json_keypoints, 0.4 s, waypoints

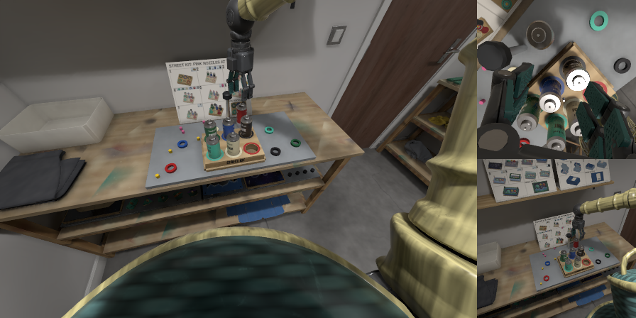R 746 -33 1063, 0 0 -100, -77 -63 0, 68. Camera 128 -3 1377, 65 -2 -76, -4 -100 0
{"arm": {"points": [746.3, -32.8, 1183.1, 780.4, -5.1, 1063.0, 711.9, -61.0, 1063.2]}}

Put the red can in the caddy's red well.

{"arm": {"points": [810.3, -45.3, 1157.6, 853.3, -31.5, 1038.0, 769.3, -59.0, 1037.3]}}
